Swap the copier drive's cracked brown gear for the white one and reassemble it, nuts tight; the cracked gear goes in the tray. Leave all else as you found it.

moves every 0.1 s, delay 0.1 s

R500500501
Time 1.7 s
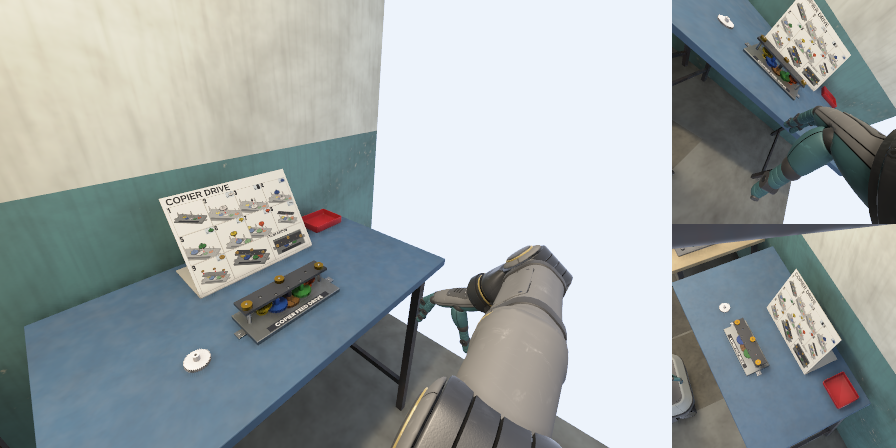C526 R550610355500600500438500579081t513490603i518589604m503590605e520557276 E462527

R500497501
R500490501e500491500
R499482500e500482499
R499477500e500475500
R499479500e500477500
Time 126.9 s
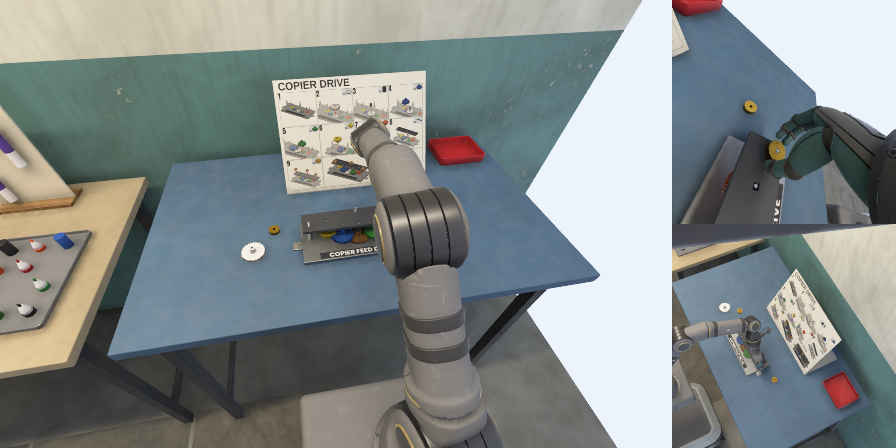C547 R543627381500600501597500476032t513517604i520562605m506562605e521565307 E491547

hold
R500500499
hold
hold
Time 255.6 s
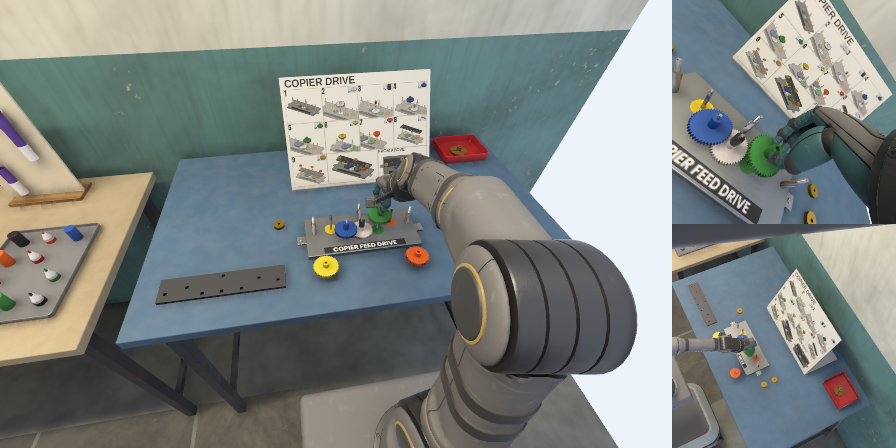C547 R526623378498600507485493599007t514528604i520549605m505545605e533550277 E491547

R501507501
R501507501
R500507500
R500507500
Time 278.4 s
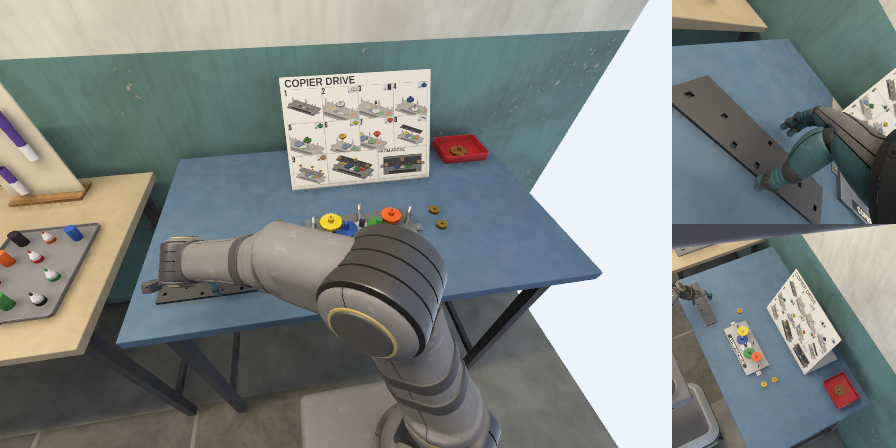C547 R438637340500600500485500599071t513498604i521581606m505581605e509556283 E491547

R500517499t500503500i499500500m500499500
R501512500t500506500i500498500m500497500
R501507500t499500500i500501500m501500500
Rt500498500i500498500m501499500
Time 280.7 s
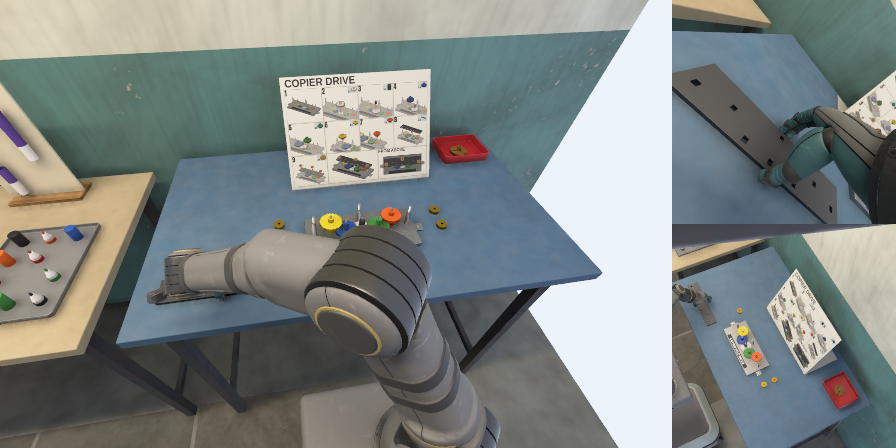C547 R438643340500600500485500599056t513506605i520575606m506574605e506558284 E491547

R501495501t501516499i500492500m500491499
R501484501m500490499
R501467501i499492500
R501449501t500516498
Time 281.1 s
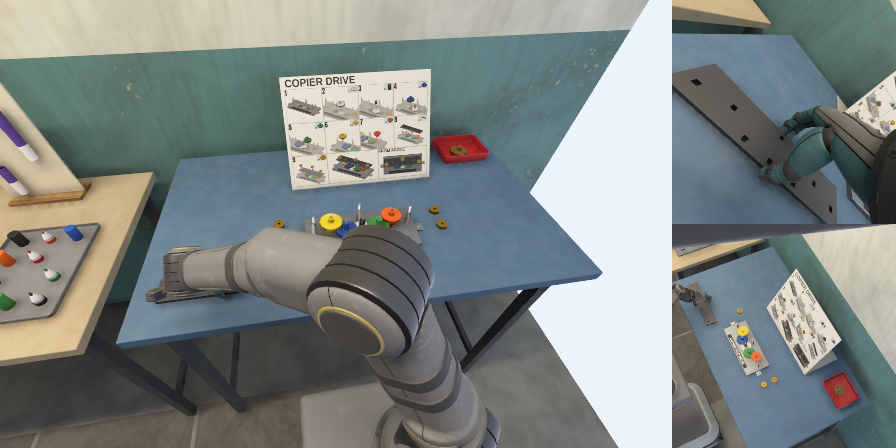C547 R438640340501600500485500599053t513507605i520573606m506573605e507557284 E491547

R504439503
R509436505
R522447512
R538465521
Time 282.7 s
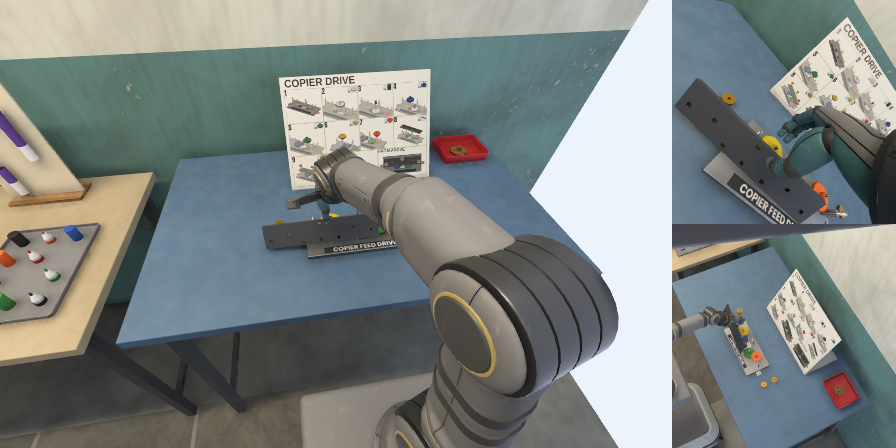C547 R493619370500600500485500599034t513520604i519567606m506565604e530550276 E491547

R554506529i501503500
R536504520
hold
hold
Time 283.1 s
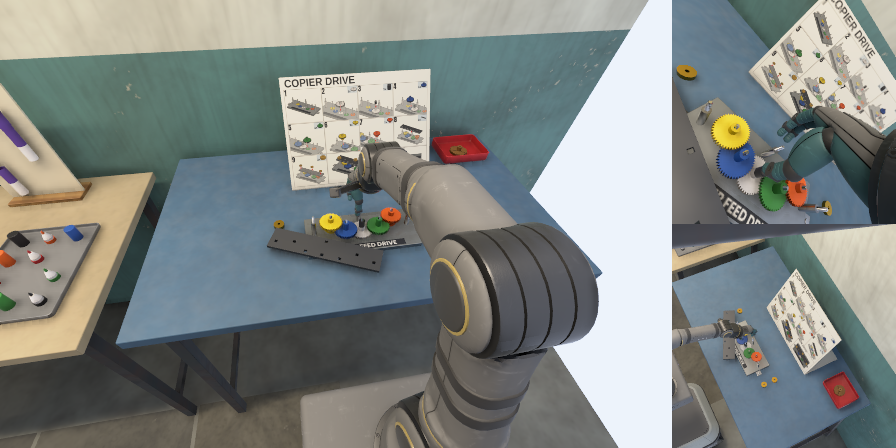C547 R512622380500600500485500599043t513512605i520568606m506568605e530551280 E491547

hold
R489497497500502500500t500499500
R476493493500505500500t500494500i500506500m500506500
R458489487500509500500t500488500i500511500m500512500
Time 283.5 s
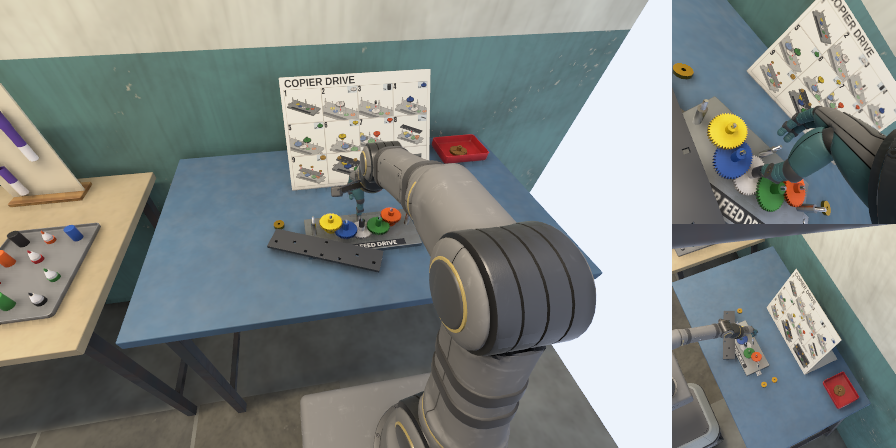C547 R511621380500600500486500599045t513511605i520568606m506568605e530551281 E491547

R446486482500514500500i500511500
R437486479500517500500
R433486478500520500500
R432491479500520500500
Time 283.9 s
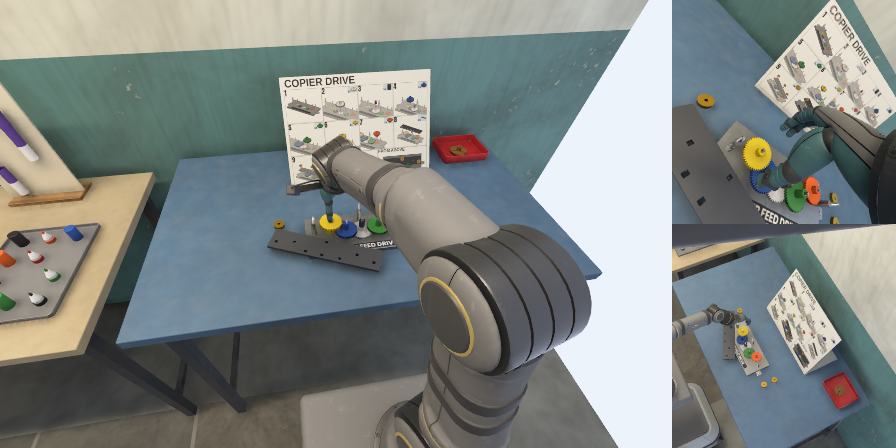C547 R493617374500600500501500600067t513500605i520580606m506579605e528551279 E491547

R436500480500520500500
R453522485501517500500
R473542491501514500500
R490549497
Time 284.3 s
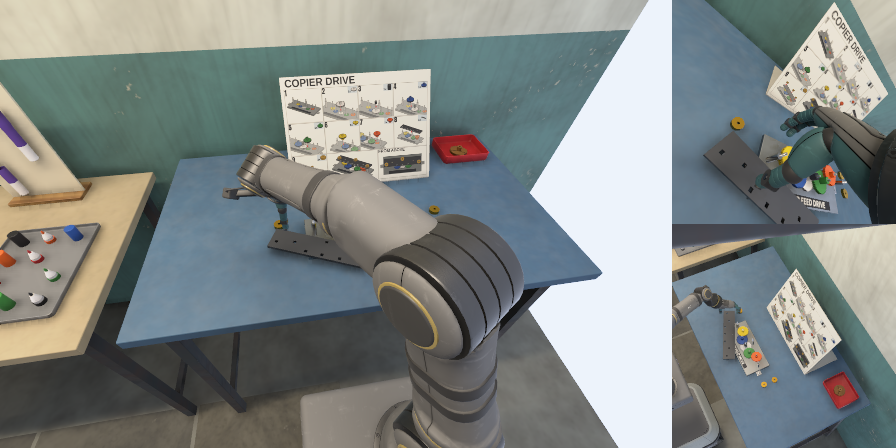C547 R474619368501600500522500598068t513499605i520580606m506580605e520553283 E491547

R498542500500504501500
R501526500
hold
hold
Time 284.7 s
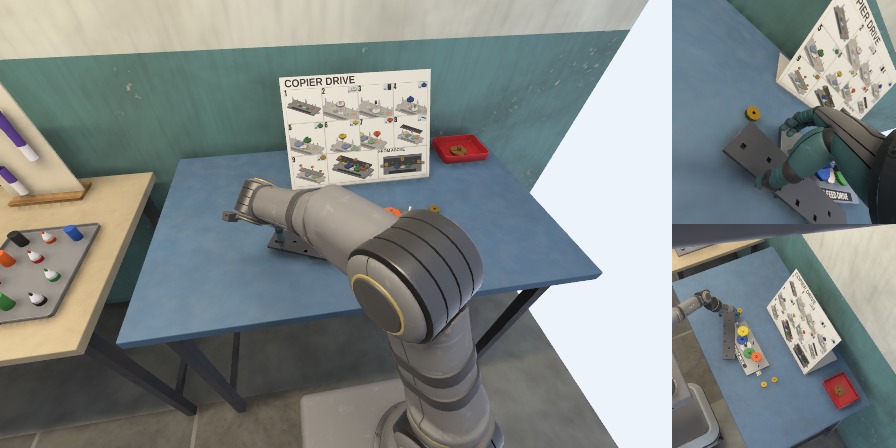C547 R472632367500600500527500596068t513499605i520580606m506580605e515555286 E491547

hold
hold
R501507501t500501500m500499500
R501515500t500507501i500498500m500496500
R501520500t500502500i500501500m500499500
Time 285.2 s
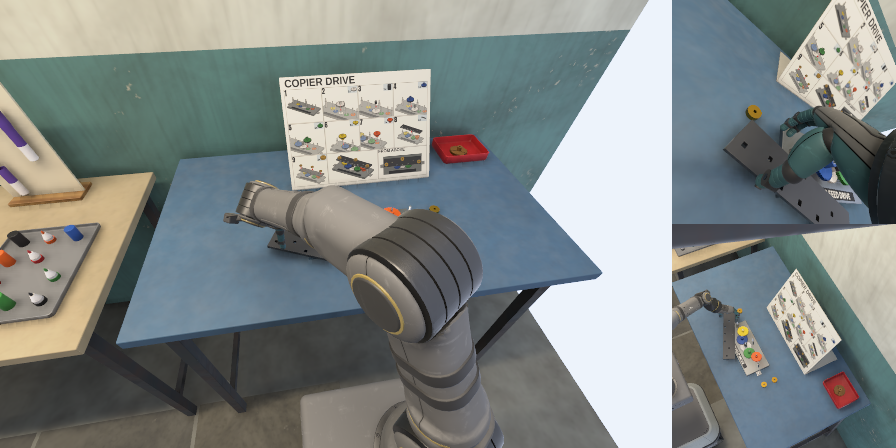C547 R472633367500600500527500596068t513499605i520580606m506579605e515555287 E491547

R500519500t500507500i500497500m500496500
R500513501t500497500i500499500m500501500
R501508501t500497500
hold
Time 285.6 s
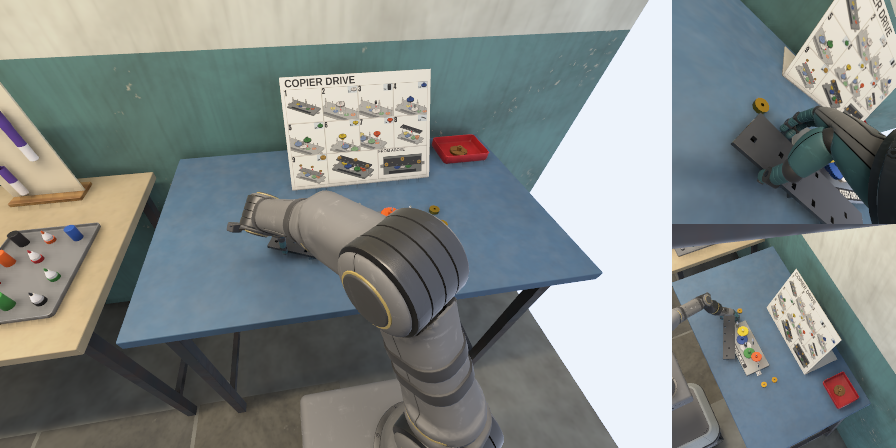C547 R472639367500600500527500596062t513503605i520578606m506577605e513556288 E491547

R501501500
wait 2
Rt500503500i500496500m500494500
Rt500509500i500490500m500490500
Rt500510500m500495500
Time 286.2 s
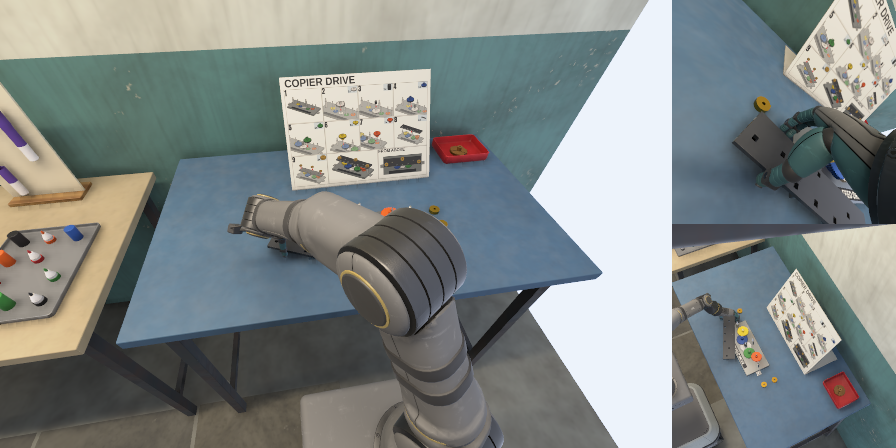C547 R472640367500600500527500596064t513501605i520577606m506577605e513556288 E491547

Rt500503500i500497500m500501500
Rt500502500i500500499m500498500
Rt501512500i499495500m500492499
Rt501522498i499490500m499487498
Rt501524497i499488500
R500496498499499500500t501525496i499488499m499487497
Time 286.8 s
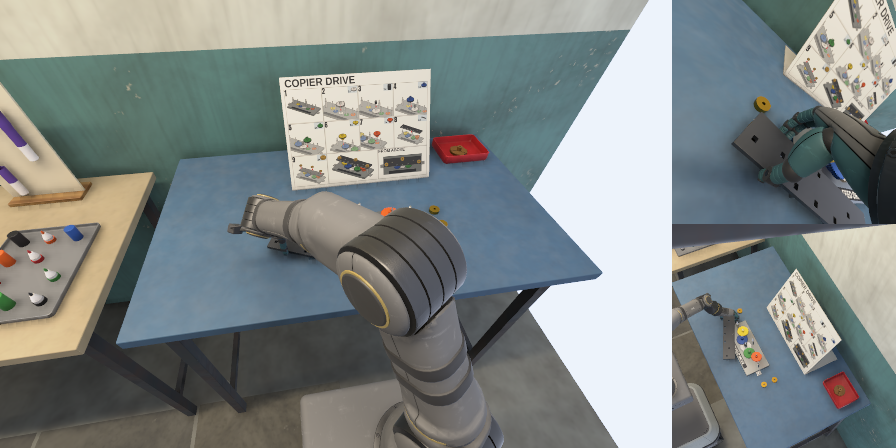C547 R472640367500600500527500596053t513506605i520572606m506572605e513556288 E491547

R498489493499498500500
R495486485499495500500
R491488476500491500500i500488499
R488493469500487500500
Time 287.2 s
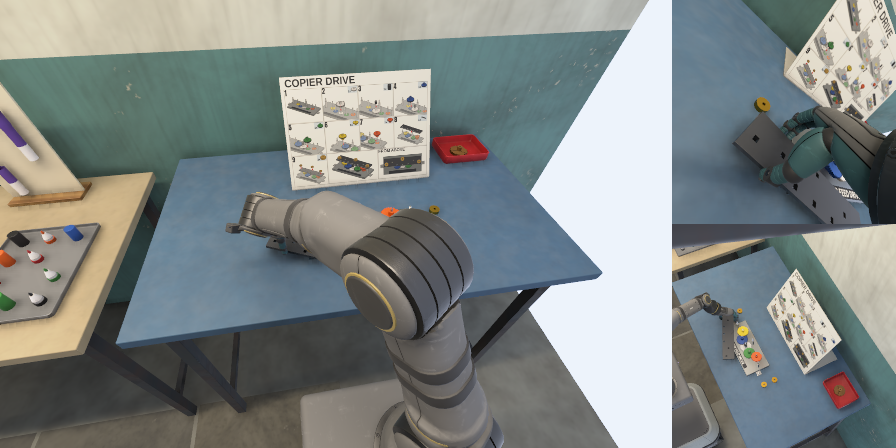C547 R472638365500600499525501597053t512506605i519571606m505571605e514555287 E491547

R486498466500485500500
R487500464500484500500
R487501464500483500500
R489502464500483500500
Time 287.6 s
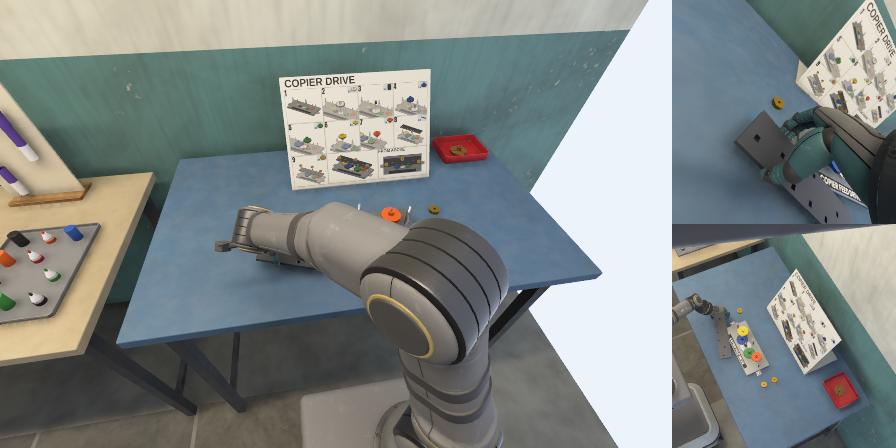C547 R467636355500600500510500600053t513506605i520571606m505571605e518553281 E491547

R490503464499484500500
R491507467499486500500
R494512474499490500500
R496515482500493500500
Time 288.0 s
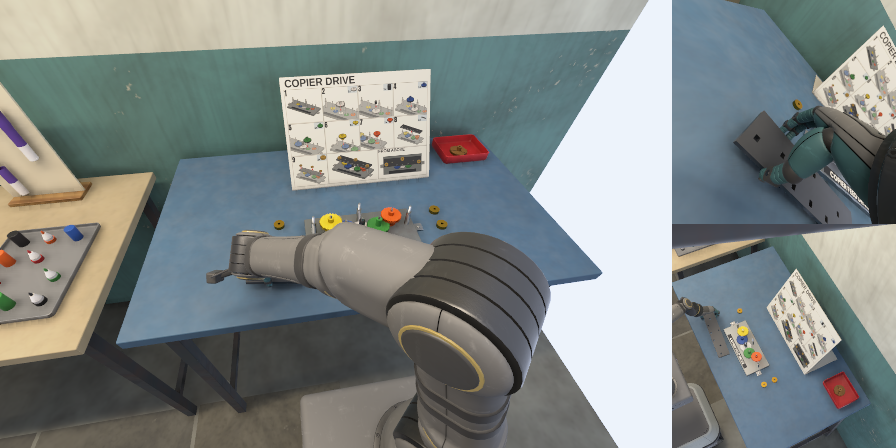C547 R463637343500600500491500600053t513506605i520571606m505571605e523551276 E491547

R498515491
R500511497
R500506500499500500500
hold
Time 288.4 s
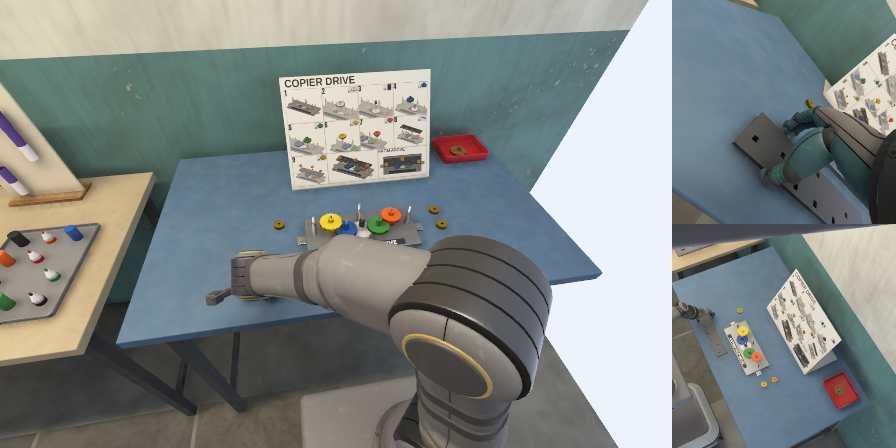C547 R462642338500600500485500599053t513506605i520571606m505571605e522551275 E491547

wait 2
R501501501t501519498i499491499m500490498
Rt500506500i500497500m500497500
R501501501500500500500t500499500i500501500m500501500
R501500501t500499500i500502500m500502500
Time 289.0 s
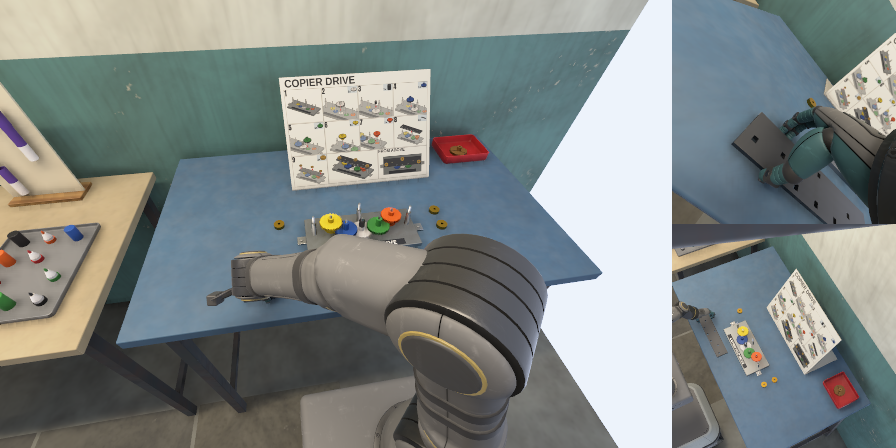C547 R462643338500600500485500599054t512505605i520571605m505571605e522551276 E491547

R501499501t500499500i500503500m500503500
R502497501t500499500i500503500m500503500
R508493502t500496500i500506500m500507500
R516490503t500495500i500506500m500507500
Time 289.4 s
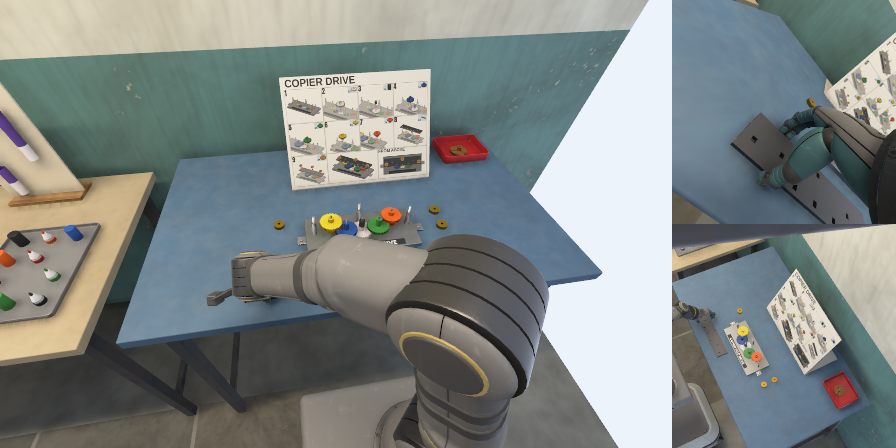C547 R462642338500600500485500599059t512503604i520574605m505574605e522551276 E491547

R527491505m500505500
R535495506
R540498506500499500500i500501500
R540499506
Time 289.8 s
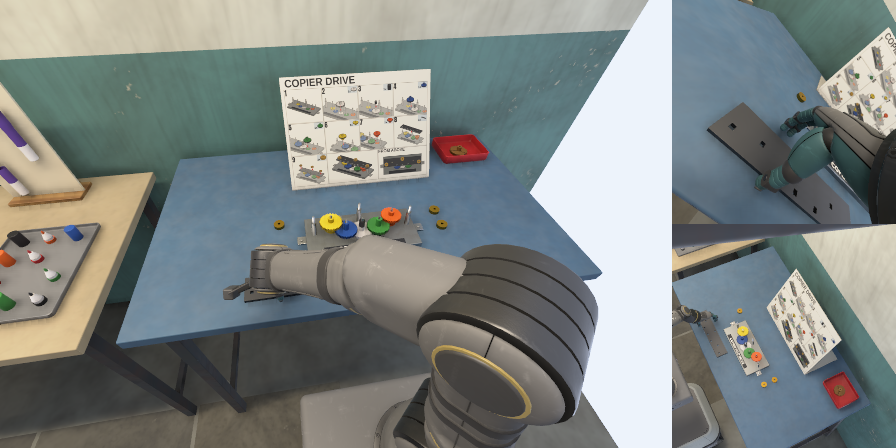C547 R469640339500600500485500599069t512498604i520579605m505580605e527550272 E491547

R536499506t500501500
R530500505
R519500504
R510500502
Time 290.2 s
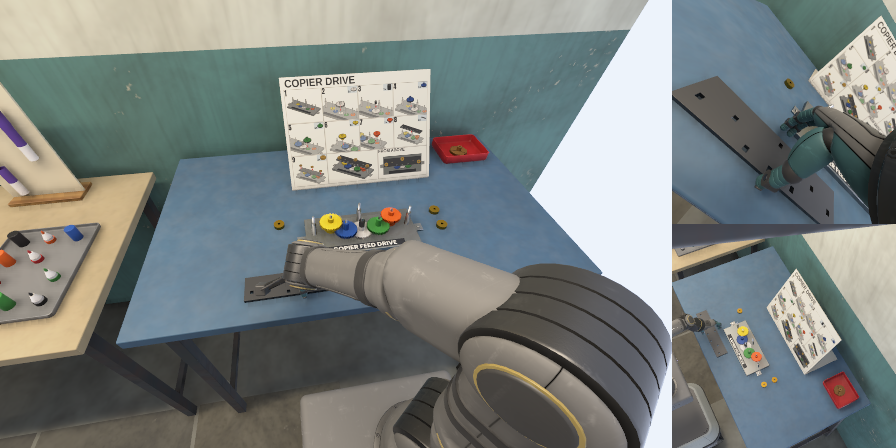C547 R482640341500600500484500599069t512499604i520580605m505580605e533549268 E491547

hold
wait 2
R500503500t500501500i500499500m500499500
R500506499t500506500i500497500m500496500
R500508499t500501500i500499500m500499500
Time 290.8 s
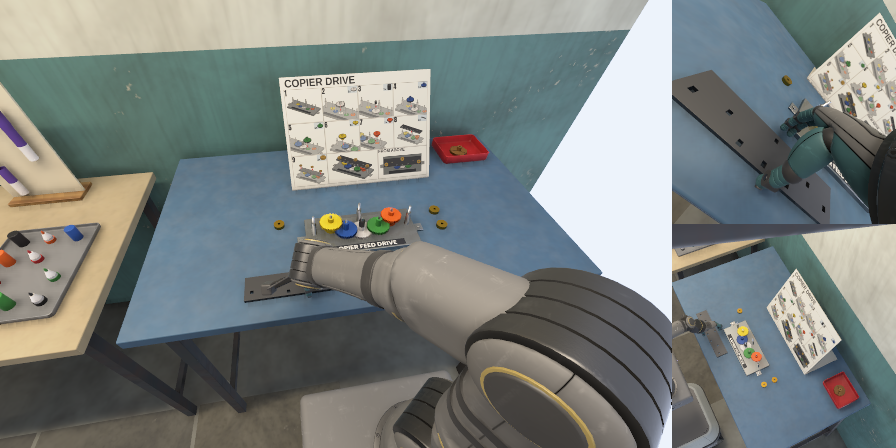C547 R484640342500600500484500599069t512499604i520580605m505580605e534549267 E491547

R500508500
hold
R501504501
hold
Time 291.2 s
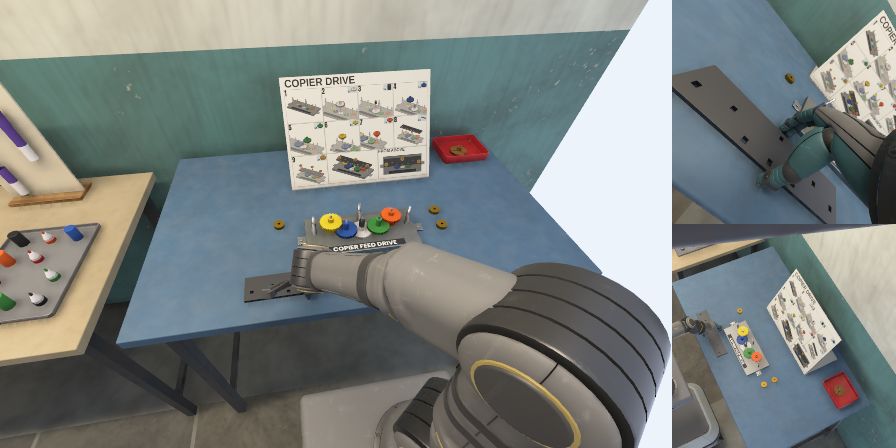C547 R483642341500600500484500599066t512501605i520579605m505579605e533549268 E491547

hold
hold
Rt500505500i500495500m500494501
Rt500510500i500490500m500489501
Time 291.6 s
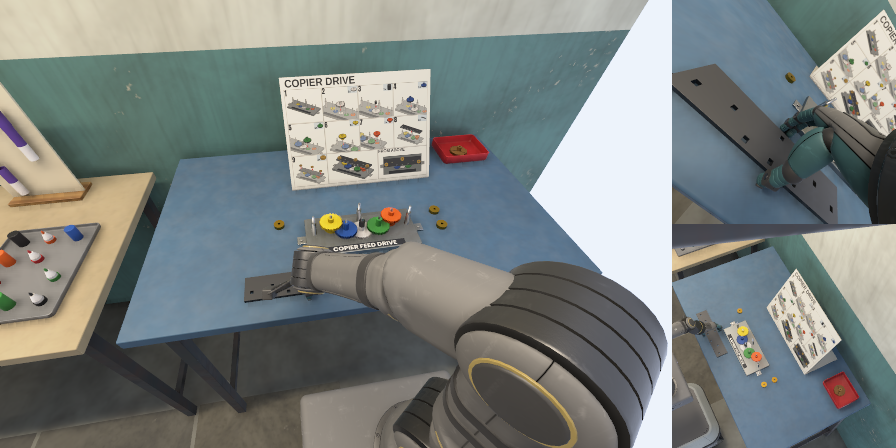C547 R483643341500600500484500599066t512500605i520579605m505579605e532549269 E491547

Rt500505500i500499500m500497500
Rt501511500i500496500m500493499
Rt501518499i499492500m500492499
Rt501520498m500490499
R500495501t501521497i499489499m500488498
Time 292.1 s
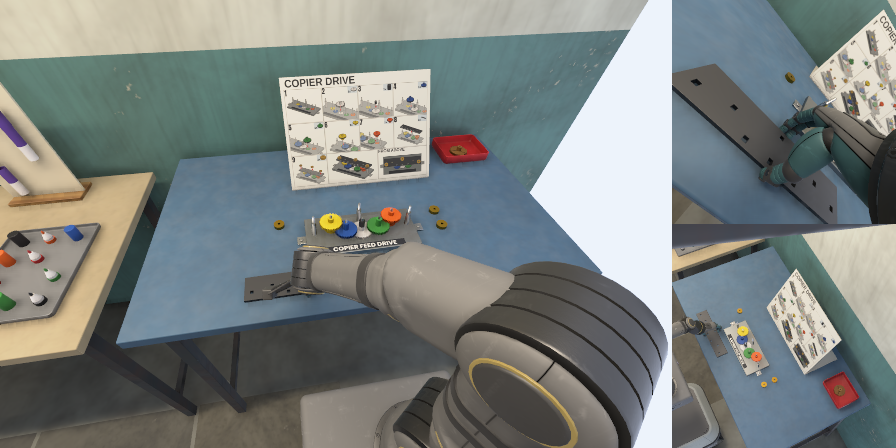C547 R484643341500600500484500599054t513507605i520574606m505574605e532549269 E491547

R500484501
R500468501
R500451501
R503441503
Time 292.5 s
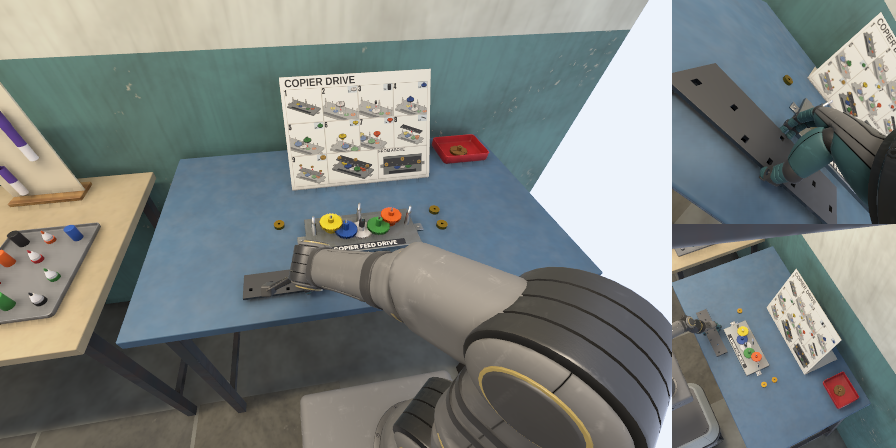C547 R484639341500600500484500599053t513508605i520573605m506573605e534549267 E491547

R506438507
R515449518
R525468533
R535488545500501500500
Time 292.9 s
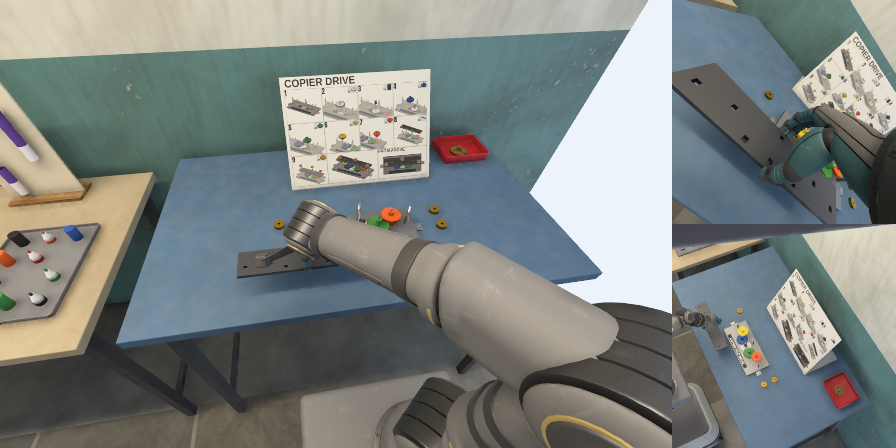C547 R485620343500600500484500599053t513508605i520573605m506573605e541550261 E491547

R540501552
R542506554
R543508554
R543508554
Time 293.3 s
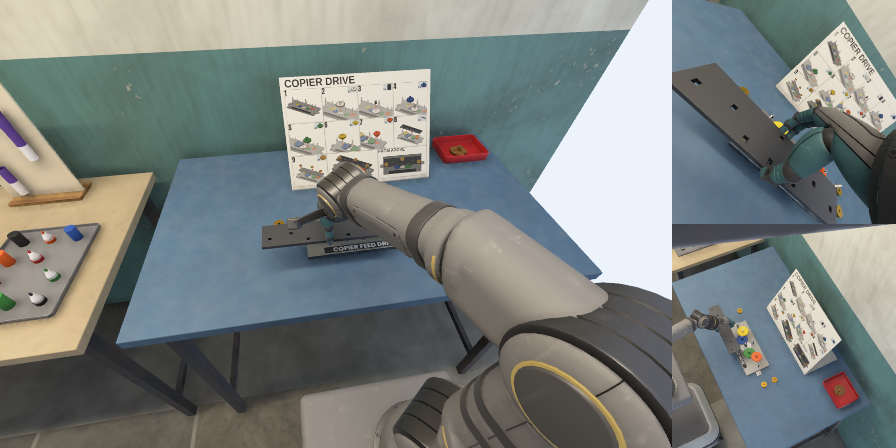C547 R497618358500600499485501599053t513508605i520573605m506573605e538549266 E491547

R542509552
R537508547
R530507537
R520505525
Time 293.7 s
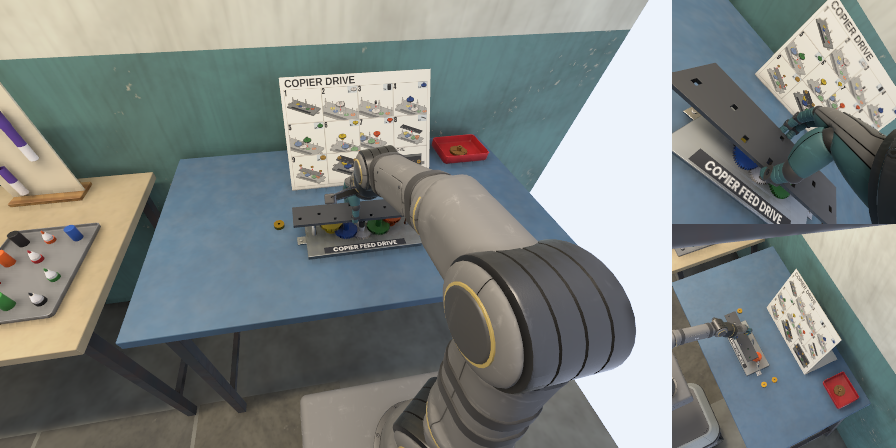C547 R510621375500600499485501599053t513508605i520573605m506573605e531550277 E491547

R511503513
hold
hold
hold
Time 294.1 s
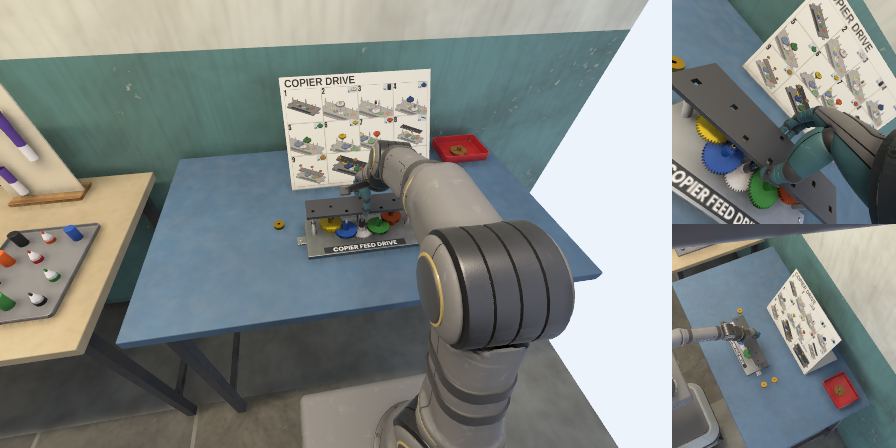C547 R515622382500600500485500599053t513508605i520573605m506573605e528551282 E491547

hold
R500501500
R500504500
R500506500
R500507500
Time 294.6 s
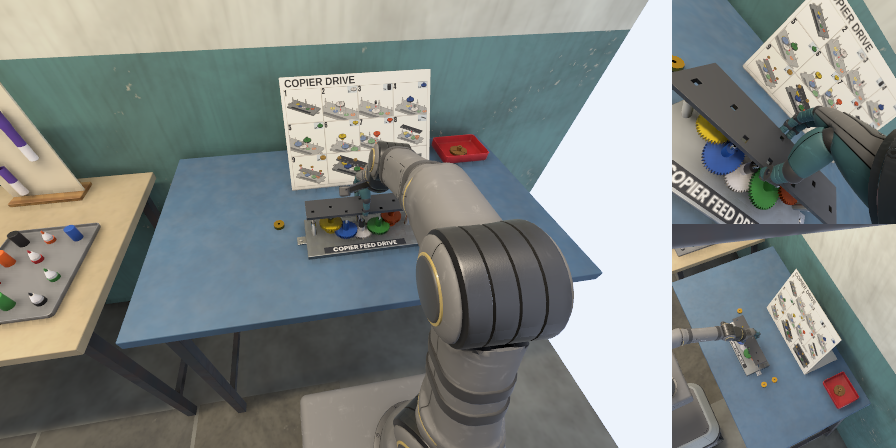C547 R515623382500600500485500599053t513508605i520573605m506573605e528551282 E491547

R500506500
R500505501
R500504501
R500504501
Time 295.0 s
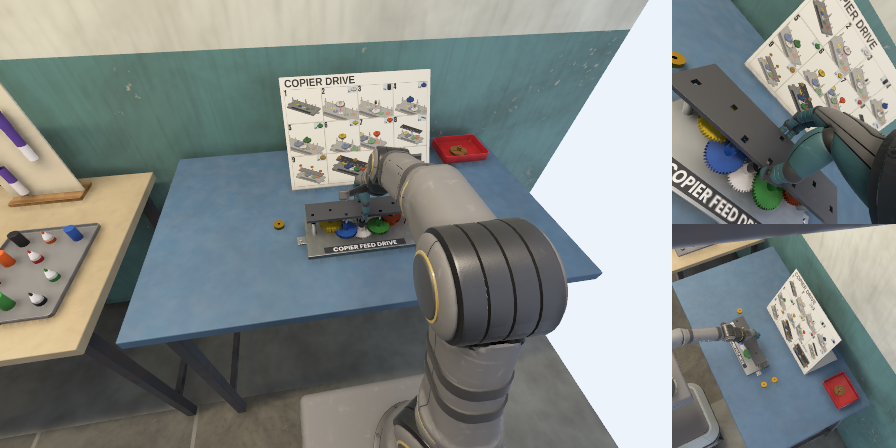C547 R515625382500600500485500599053t513508605i520573605m506573605e527551283 E491547

R500504500
R501504499
R501504499
R501504500
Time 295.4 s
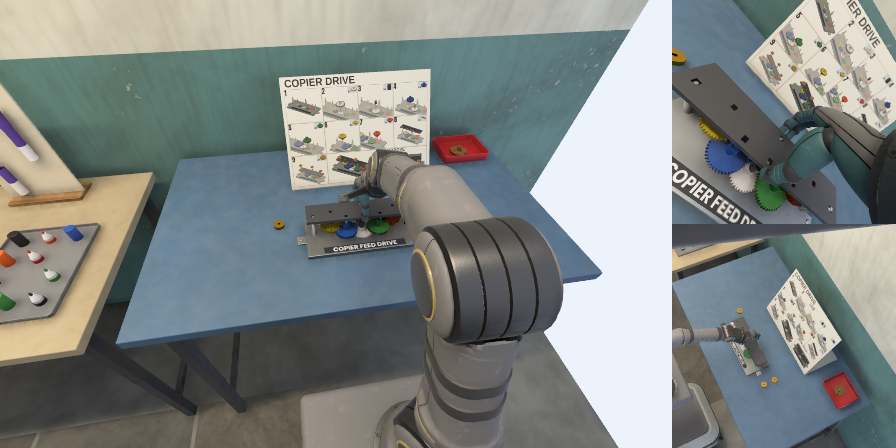C547 R515627382500600500485500599053t513508605i520573605m506573605e527552283 E491547

R501504501
R501504502
R500504501
R500504500
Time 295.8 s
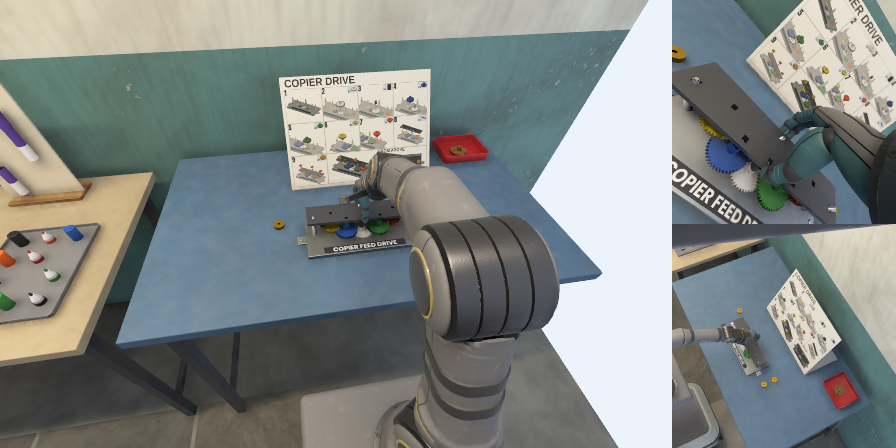C547 R515628382500600500485500599053t513508605i520573605m506573605e527552284 E491547

R500504500
hold
hold
hold
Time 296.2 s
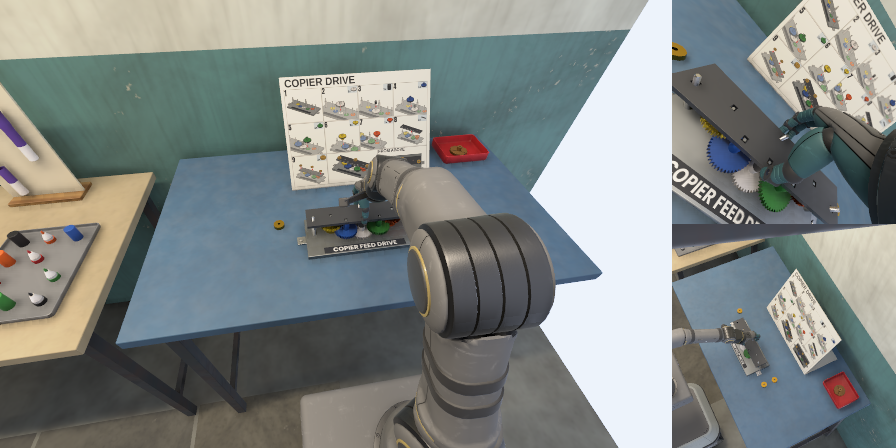C547 R515629382500600500485500599053t512507605i520573605m505573605e526552284 E491547

R501501500t500513499i500494500m499494500
Rt500502500i500499500m500499500
Rt500499500i500501500m500501500
R500500500t500499500i500501500m500501500
R500498500t500498500i500502500m500502500
R500496500t500498500i500503500m500503500
R501491501t500493500i500506500m500506500
R501487501t500494500i500504500m500504500
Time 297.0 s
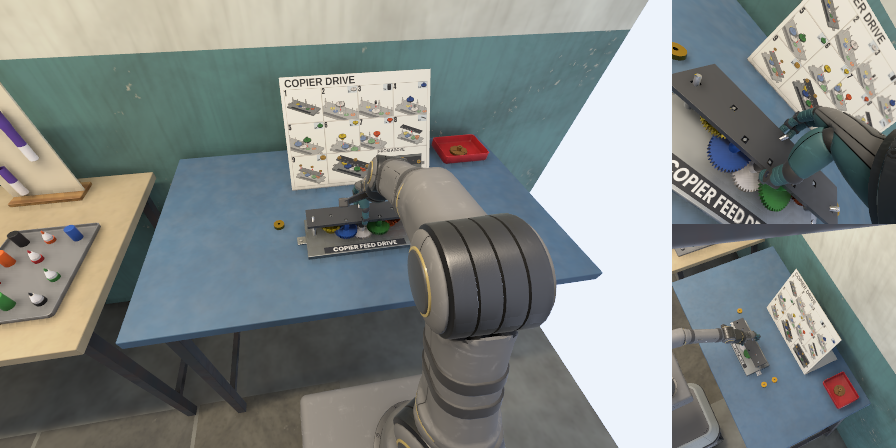C547 R515629382500600500485500599059t512504605i520576605m505576605e526552284 E491547

R501482501
R500480500
R500484500
hold
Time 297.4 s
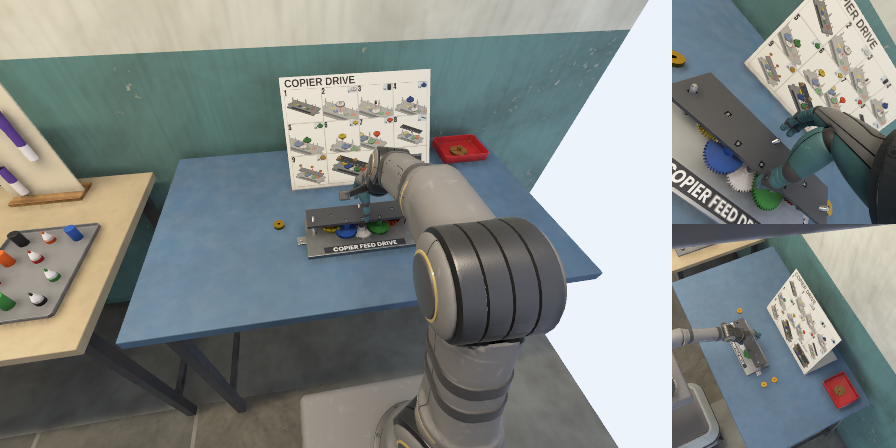C547 R515624382500600500485500599068t512499605i520579605m505579605e527551283 E491547

hold
hold
hold
R489500501t500505500i500494500m500494500
R476500502t500511500i500488500m500488500
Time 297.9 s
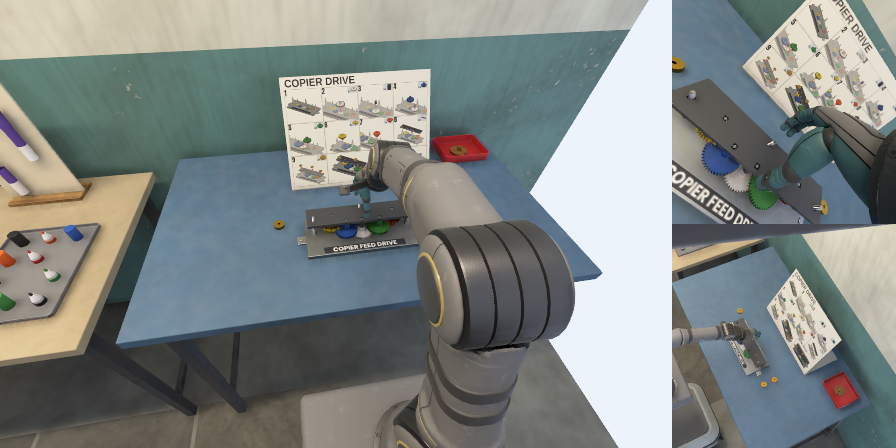C547 R515622382500600500485500599069t512498604i520579605m505579605e528551282 E491547

R457500503t500512500i500488500m500488500
R445500503t500509500i500495500m500495500e478505507
R436501503t500504500i500497500m500497500e472507508
R432500503t501500500m500499500
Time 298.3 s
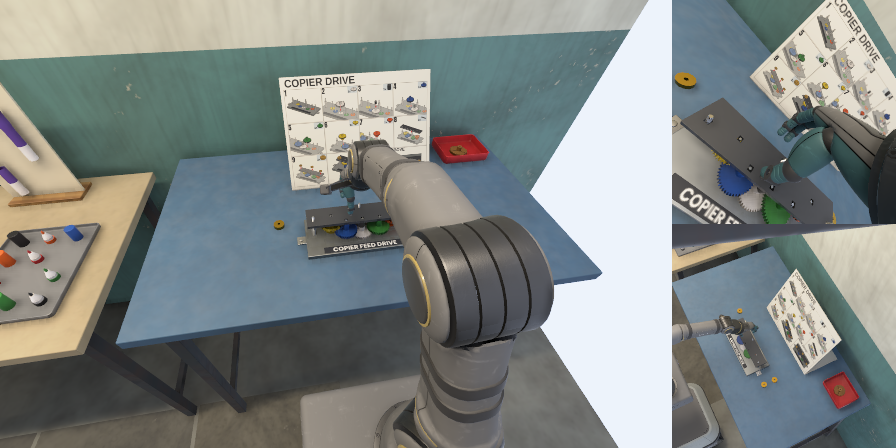C547 R504622382500600500485500599046t512510605i520568605m505568605e524552283 E491547

R431500504t501506500i500495500m500495500
R432500504500498500500t500501500i500499500m500499500
R439501503500487500500t500510499i500496500m500495499
R448503502500474501500t500499500i500502500m500502500
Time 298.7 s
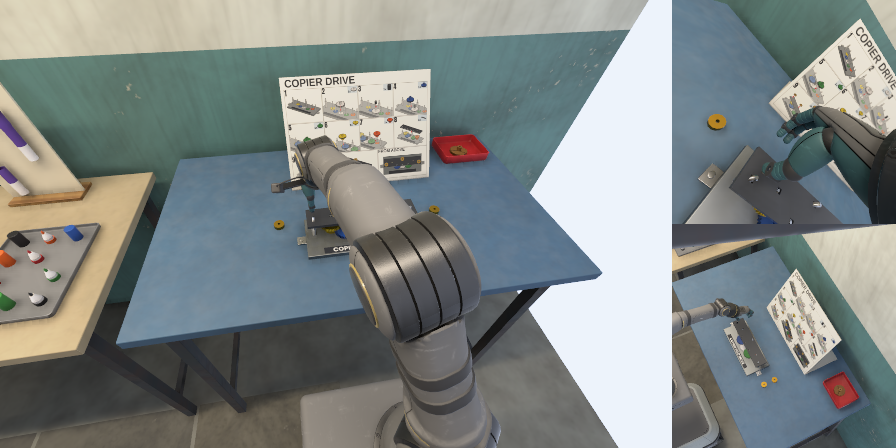C547 R482622384500600500485500599039t513513605i520565605m505565605e514556287 E491547

R461508502500463501500t500498500
R472515502500457501500
R482522502501455501500
R489527502501455501500
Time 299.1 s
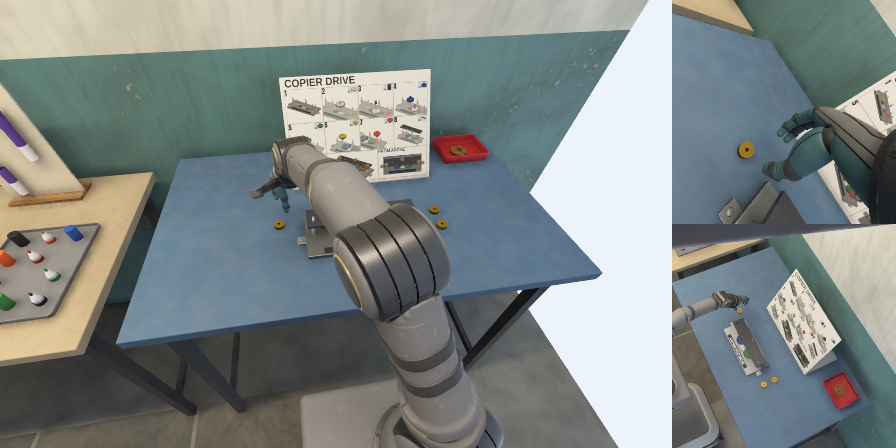C547 R466625384501600499453501588041t513513605i520566605m505566605e512559293 E491547

R494529501501459501500
R498527501500466501500
R500519501500478501500
hold
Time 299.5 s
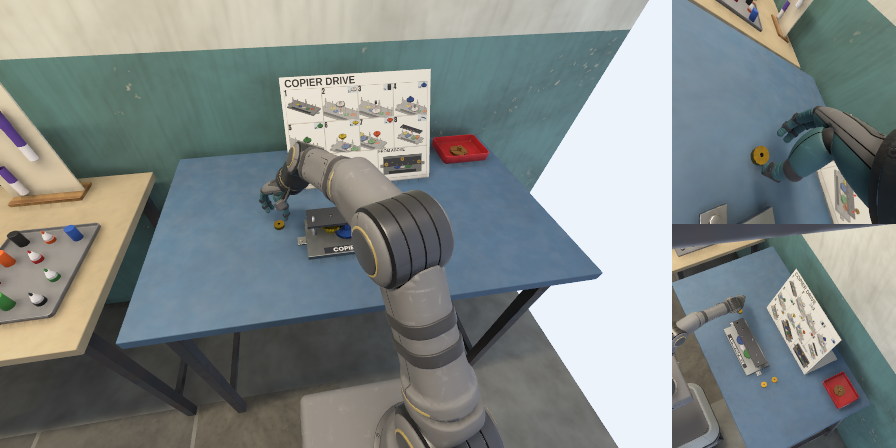C547 R463634384501600500418501557042t513512605i520567605m505567605e517563304 E491547

hold
hold
hold
R500506499t500504500i500496500m500495500
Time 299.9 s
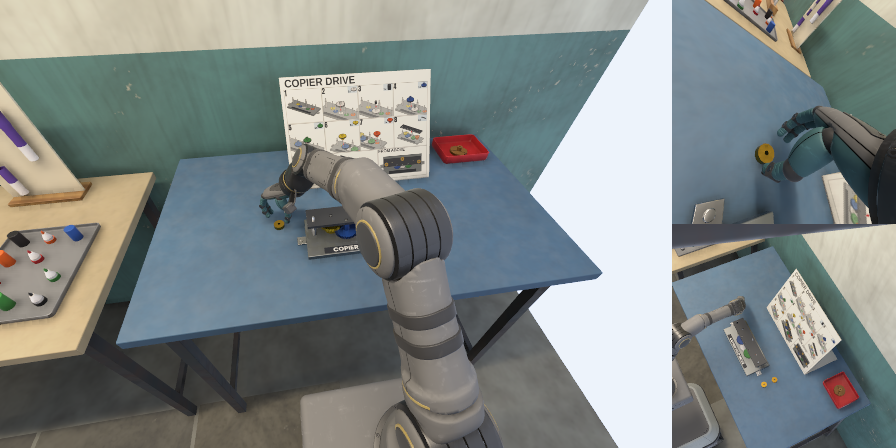C547 R463636384500600500412500548042t513512605i520567605m505567605e518565307 E491547

R500513498t500506500i500497500m500498500
R499517498t500502500i500498500
R500516499t500503500i500499500m500499500
R500510500t501510498i499495499m500494499
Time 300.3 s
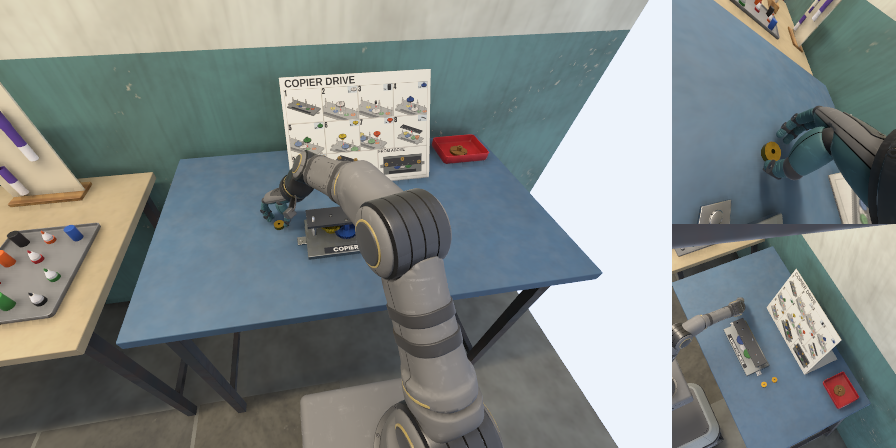C547 R463640384500600500413500549036t513516605i520564605m505564605e518566307 E491547

R501506500t500502500i500499500m500499500
Rt500498500i500499500m500499500
hold
hold
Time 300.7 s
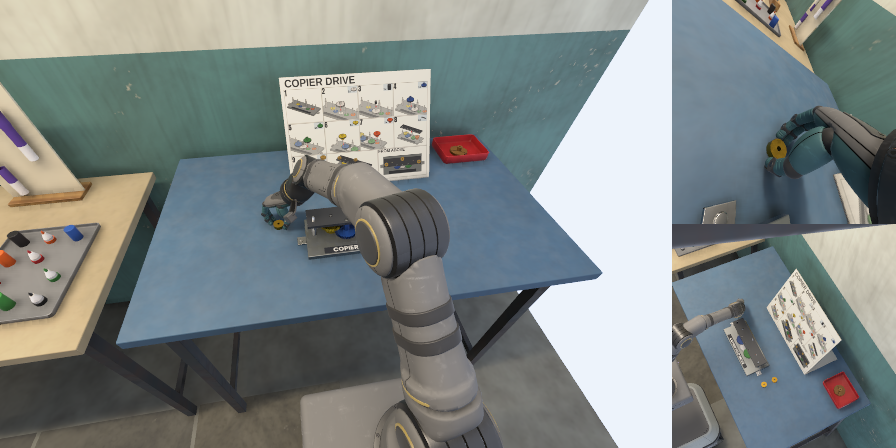C547 R463643384500600500413500549031t513519604i520562605m505562605e518566308 E491547

hold
Rt500504500i500496500m500496500
hold
Ri500496500m500496500
Rt500504500i500496500m500496500
Rt500504500i500496500m500496500
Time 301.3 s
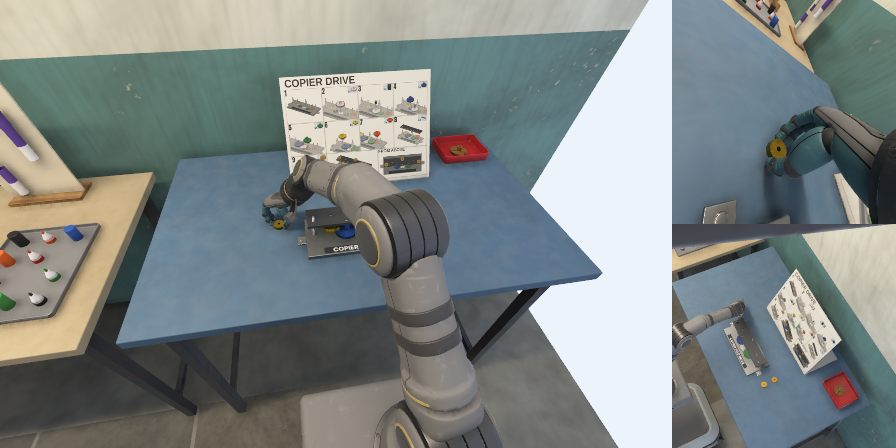C547 R463643384500600500413500549025t513520604i520558605m505558605e518566308 E491547

Rt500499500i500498500m500498500
R500500500t500506498i500498499m500498499
Rt501514496i499495498m500495498
Rt502520494i499493498m500493497
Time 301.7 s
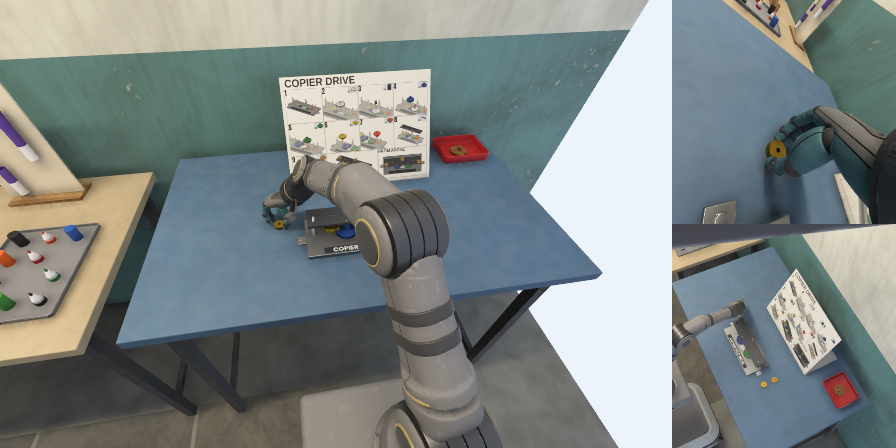C547 R463643384500600500413500549023t513520605i520556605m505556605e518566308 E491547

Rt501517495
R501494500t501517495i499492498m499491497
R501483500
R501469500500496501500
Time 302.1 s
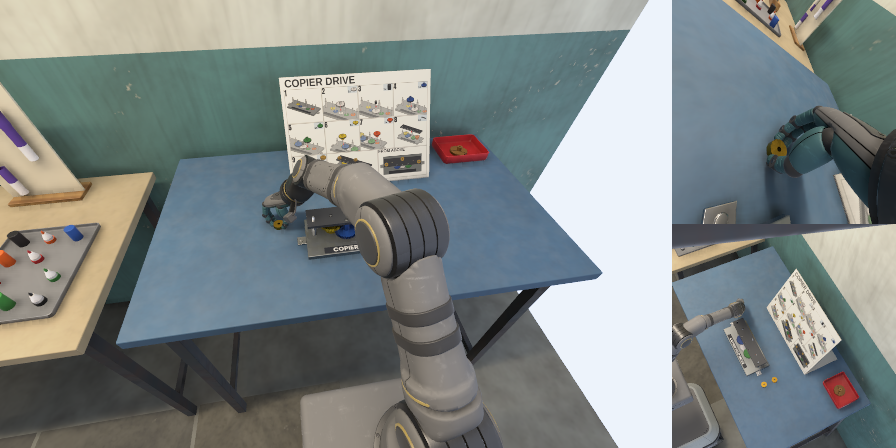C547 R462643384500600500413500549020t513524604i520555605m505556605e518566308 E491547

R502456500500490501500
R506453498500481501500
R513458495499470500500
R521469493500462500500e509510514
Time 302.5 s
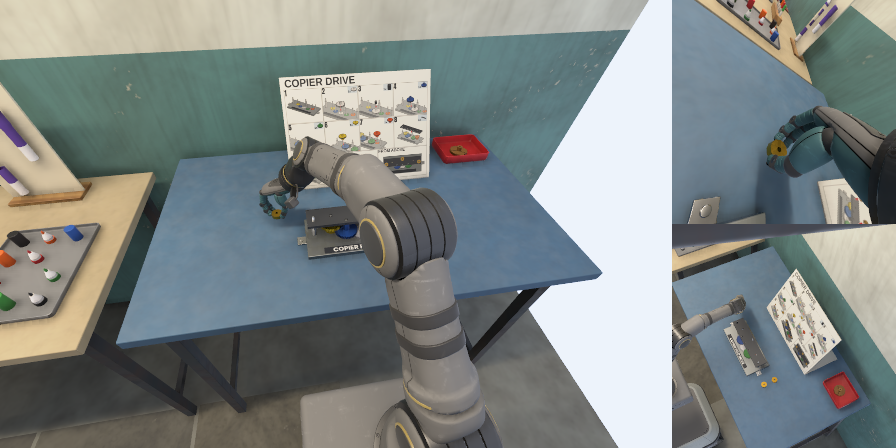C547 R463631384499600500409499540019t513524604i520555605m505556605e519565307 E491547

R526480491500457500500
R528489490500456500500
R529495489500455500500
R531498488499455500500
